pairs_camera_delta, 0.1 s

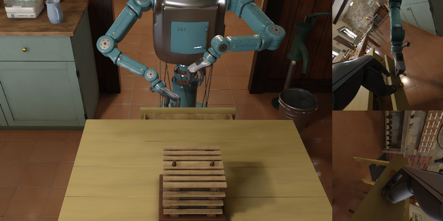R 31 21 1687, -1 98 -18, 100 1 -1, 0, tips 16 40 123, 19 50 125, 6 44 66. L 137 -129 1628, 0 82 57, 97 -14 20, 17, tips 15 -24 124, 16 -69 125, 6 -44 74. Base. Camera 1779, 0 -78 -62

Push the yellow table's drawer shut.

R: position x=+1 y=+12 z=-15 rotation rx=-1.1 ry=-0.5 rz=-0.2 grip=+1 thumb thumb_x=+0 thumb_y=+7 thumb_z=-3 index index_x=+1 index_y=-7 index_z=-3 middle middle_x=+0 middle_y=+0 middle_z=-3 | L: position x=+0 y=+0 z=+0 grip=-1 thumb thumb_x=+0 thumb_y=+0 thumb_z=+0 index index_x=+0 index_y=+0 index_z=+0 middle middle_x=+0 middle_y=+0 middle_z=+0 | base forward=+0 left=+0 turn_left=+0.0
